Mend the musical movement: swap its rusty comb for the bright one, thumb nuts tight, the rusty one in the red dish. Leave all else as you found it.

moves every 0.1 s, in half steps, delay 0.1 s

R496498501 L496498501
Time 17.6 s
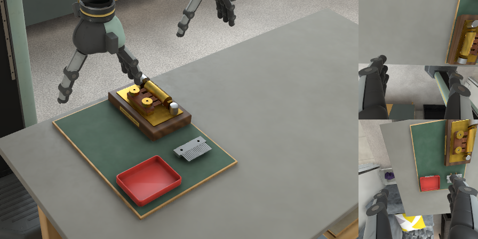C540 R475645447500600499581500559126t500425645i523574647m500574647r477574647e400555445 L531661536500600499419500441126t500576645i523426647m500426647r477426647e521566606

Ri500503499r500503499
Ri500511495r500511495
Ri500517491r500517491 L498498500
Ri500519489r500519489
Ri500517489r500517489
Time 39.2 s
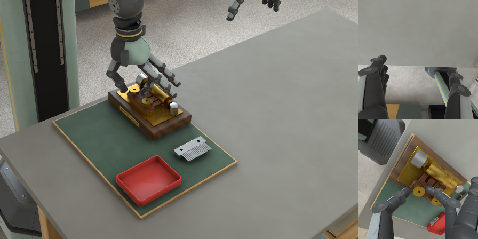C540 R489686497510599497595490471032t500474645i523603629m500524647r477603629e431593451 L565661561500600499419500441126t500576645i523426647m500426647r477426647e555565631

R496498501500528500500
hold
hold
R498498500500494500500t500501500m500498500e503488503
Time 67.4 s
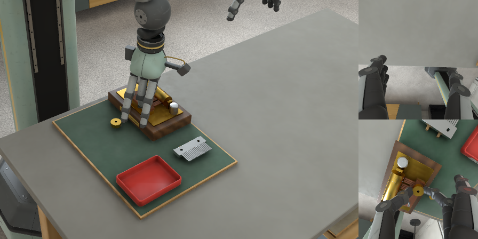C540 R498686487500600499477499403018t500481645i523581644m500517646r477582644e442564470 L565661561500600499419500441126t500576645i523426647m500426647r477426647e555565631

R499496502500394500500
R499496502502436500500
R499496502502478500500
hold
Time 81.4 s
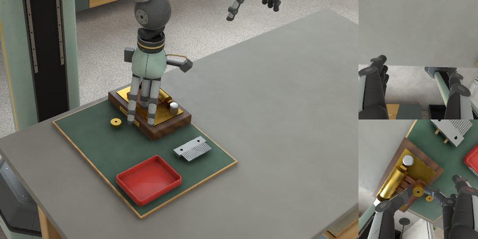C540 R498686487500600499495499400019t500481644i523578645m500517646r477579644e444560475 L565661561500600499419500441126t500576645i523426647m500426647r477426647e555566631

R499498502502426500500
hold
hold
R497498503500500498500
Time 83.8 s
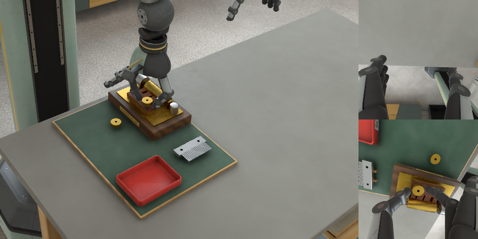C540 R498685487497600502419496559031t500475645i523600631m500524647r477602630e439581459 L565661561500600499419500441126t500576645i523426647m500426647r477426647e555566631

R496500499507616504500i500502498
R496500499502616501500e473536474
R496498501500616500500i500502498
R497498503498616500500
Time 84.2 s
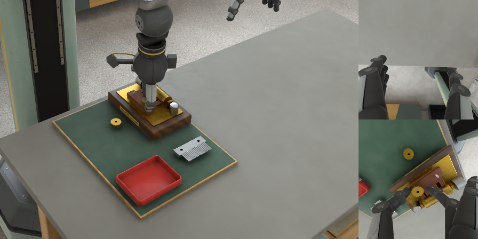C540 R498686487500599510495490599032t500474645i523601631m500524647r477602630e434588454 L565661561500600499419500441126t500576645i523426647m500426647r477426647e555566631

R496498501497618503500e489526490
R497498503497616503500
R497498503497614503500e502506500
R496498501499614502500e510484508
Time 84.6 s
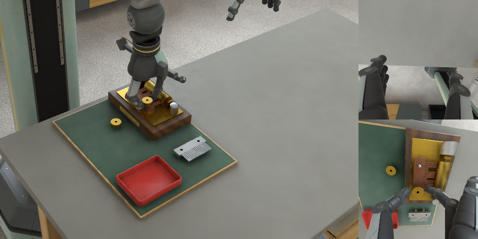C540 R498685487506600506573491568032t500474645i523601631m500524647r477602629e430594451 L565661561500600499419500441126t500576645i523426647m500426647r477426647e555566631

R498498500498612500500e516478513
R498498500498612500500e516478513
R499498502501612504500e523474519
R500496500504612509500e525486518
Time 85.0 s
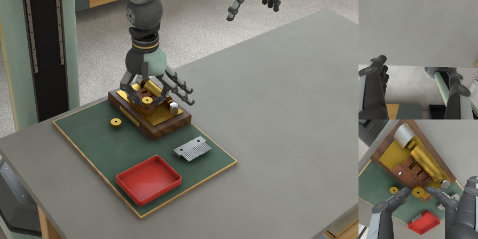C540 R498686487507600499599493491032t500474645i523601631m500524647r477602629e433590453 L565662561500600499419500441126t500576645i523426647m500426647r477426647e555566631

R498498499504578507500
R498500500500532502500
hold
R496498501
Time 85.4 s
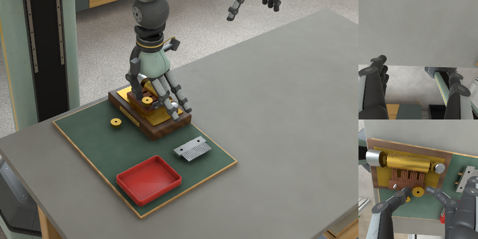C540 R498685487502600498579497439032t500474645i523601631m500524647r477602629e436589455 L565662561500600499419500441126t500576645i523426647m500426647r477426647e555565631

Ri500502498m500498500
R498498500500494500500t500504500m500495500
R498500500500488500500m500494500
R498500500500484498500t500504500m500494500
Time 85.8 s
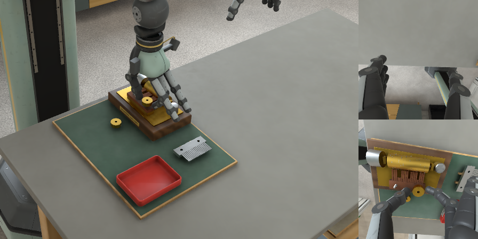C540 R498685487502600498580497440030t500475645i523600631m500522647r477602629e436589455 L565661561500600499419500441126t500576645i523426647m500426647r477426647e555565631

R496498501499478496500t500504500
R496498501499446494500t500504500
R496498501498408492500t500501500m500497499e489480497
R496498499499388494500t500502499i500501499m500492497r500499501
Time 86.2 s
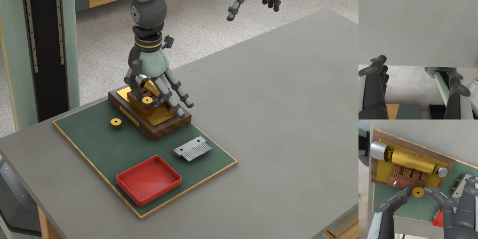C540 R498686487505600498592495461021t500479645i523600631m500518647r477602629e435588455 L565661561500600499419500441126t500576645i523426647m500426647r477426647e555565631

R498498499500384498500t500506498i500498501m500487495r500496503
R498498499501382498500t500509497i500495504m500484494r500493506e497476505
R498498499503382497500i500494505m500486495r500493505
R498498499503382495500t500510497i500495504r500494505e502472510
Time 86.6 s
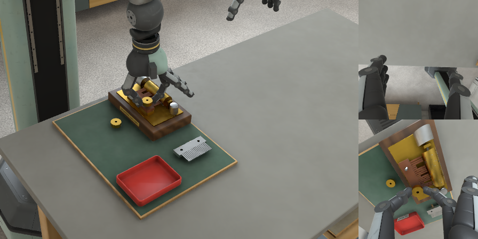C540 R498686487507600503590492543018t500479645i523596635m500516646r477599632e433583455 L565662561500600499419500441126t500576645i523426647m500426647r477426647e555566631

R498498500503382497500i500497502r500494505
R500498500503384497500t500509497i500497502r500493504
R500498500502382500500e526472528
R500498502500382498500i500498501r500495503
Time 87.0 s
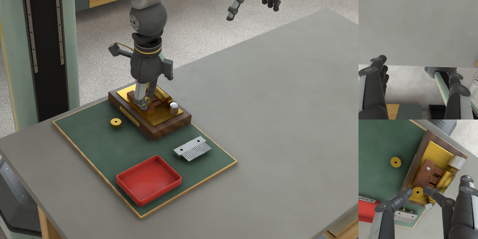C540 R498686487503599510524490597018t500480644i523590639m500516646r477591638e434577457 L565661561500600499419500441126t500576645i523426647m500426647r477426647e555565631

R500498502498384499500i500497502m500486495r500493504e536464544
R500496502495382495500
R499496504492382492500i500497502r500494503
R499496502493384489500i500499501r500496502
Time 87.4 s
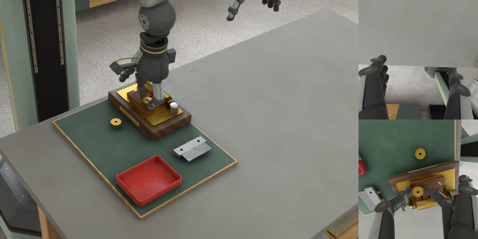C540 R498686487496600506440492580018t500480644i523588641m500516647r477584643e441569466 L565661561500600499419500441126t500576645i523426647m500426647r477426647e555566631

R499498502495384489500e504478517
R499498502498382492500i500501499r500497501
R499496502499382496500
R500498502500384498500
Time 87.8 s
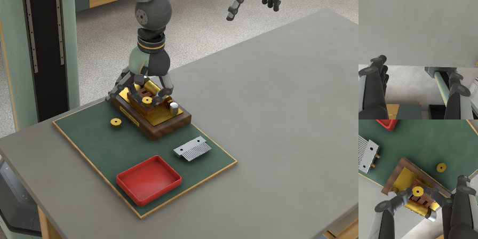C540 R498686487499600500400499505018t500480644i523587642m500516647r477580644e443563471 L565661561500600499419500441126t500576645i523426647m500426647r477426647e555566631

R500498502501382498500i500498501r500499500e508490515
R500496502501380498500e503498503
R499498502501384498500i500496502e502502501
R499498504500386500500e501504498
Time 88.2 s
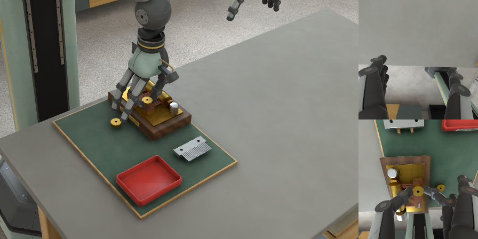C540 R498685487500600499433499426018t500481644i523586642m500517647r477577645e444560475 L565661561500600499419500441126t500576645i523426647m500426647r477426647e555565631

R499498504500386500500e502502501
R499498504501388498500i500497501m500485494e500500502
R499498504501390498500
R499498504502418500500i500497501
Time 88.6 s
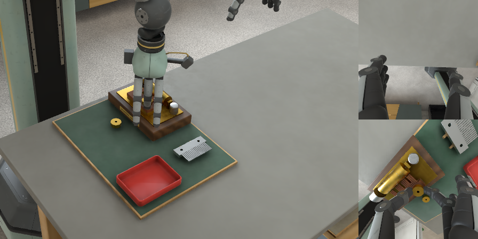C540 R498685487500600499512499401018t500481644i523582643m500517647r477577645e444559475 L565661561500600499419500441126t500576645i523426647m500426647r477426647e555566631

R499498504500462500500i500497501
R499498504500490500500
hold
R498498500500500500500
